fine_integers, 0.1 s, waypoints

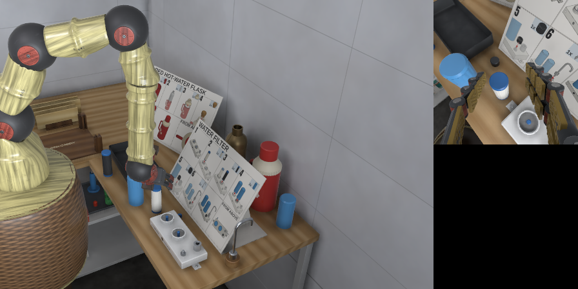R 460 61 146, 38 59 -71, 84 -54 0, 66. Camera 85 -1185 1156, 36 76 -55, 92 -39 5
46000,6086,14602,-22901,-12550,-9358,6613

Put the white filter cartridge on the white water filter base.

43939,4923,14651,-22866,-12507,-9411,6614
